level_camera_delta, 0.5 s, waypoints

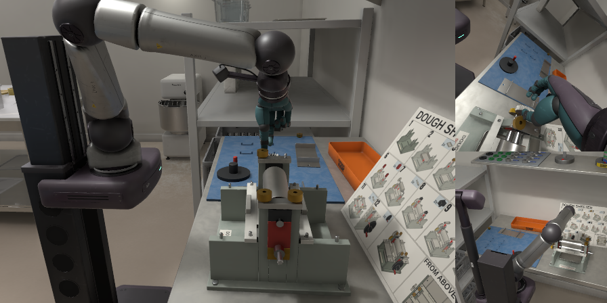R 83 251 743, 0 100 0, 16 0 99, 29, tips 17 26 124, 23 69 126, 6 69 125, -10 40 66, -21 39 60. Base. Camera 439, -1 34 94, 100 2 0

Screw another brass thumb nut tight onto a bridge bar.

R494502457500500500502t498499500m500500500r500500500l501500499 B500500500
